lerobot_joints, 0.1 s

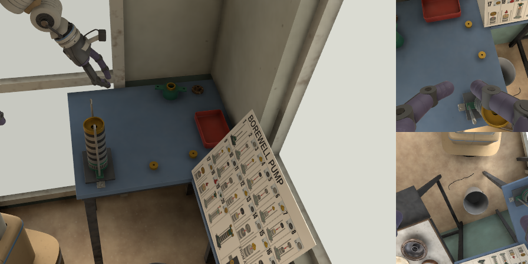R joints 169 -17 -143 65 -51 96 79, 339 -66 443, 0 0 -100, 0 100 0, 126, tips 0 -74 146, 0 74 147. L joints 153 37 -124 118 -74 12 -92, 447 320 309, 51 14 -85, 27 -96 0, 17, tips 0 17 146, 0 -16 147. Torso joints 418. Base. Camera 747 -491 1080, -3 67 -75, 98 16 11
{"right_j1.pos": 168.7, "right_j2.pos": -16.6, "right_j3.pos": -143.4, "right_j4.pos": 65.3, "right_j5.pos": -50.9, "right_j6.pos": 95.7, "right_j7.pos": 78.7, "right_grip.pos": 100, "right_thumb_x.pos": 0.0, "right_thumb_y.pos": -74.4, "right_thumb_z.pos": 146.1, "right_index_x.pos": 0.0, "right_index_y.pos": 73.6, "right_index_z.pos": 146.7, "left_j1.pos": 153.5, "left_j2.pos": 36.8, "left_j3.pos": -124.4, "left_j4.pos": 117.6, "left_j5.pos": -73.6, "left_j6.pos": 11.7, "left_j7.pos": -91.8, "left_grip.pos": 14, "left_thumb_x.pos": 0.0, "left_thumb_y.pos": 17.5, "left_thumb_z.pos": 145.8, "left_index_x.pos": 0.0, "left_index_y.pos": -16.5, "left_index_z.pos": 146.7, "t1.pos": 417.8, "forward.pos": 0.0, "left.pos": 0.0, "turn_left.pos": 0.0}

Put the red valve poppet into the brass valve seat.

{"right_j1.pos": 168.7, "right_j2.pos": -16.5, "right_j3.pos": -143.4, "right_j4.pos": 65.4, "right_j5.pos": -50.9, "right_j6.pos": 95.7, "right_j7.pos": 78.6, "right_grip.pos": 100, "right_thumb_x.pos": 0.0, "right_thumb_y.pos": -74.4, "right_thumb_z.pos": 146.1, "right_index_x.pos": 0.0, "right_index_y.pos": 73.6, "right_index_z.pos": 146.8, "left_j1.pos": 153.4, "left_j2.pos": 36.7, "left_j3.pos": -124.4, "left_j4.pos": 117.5, "left_j5.pos": -73.6, "left_j6.pos": 11.7, "left_j7.pos": -91.8, "left_grip.pos": 14, "left_thumb_x.pos": 0.0, "left_thumb_y.pos": 17.7, "left_thumb_z.pos": 146.1, "left_index_x.pos": 0.0, "left_index_y.pos": -16.8, "left_index_z.pos": 146.8, "t1.pos": 417.8, "forward.pos": 5.6, "left.pos": 9.3, "turn_left.pos": -5.0}
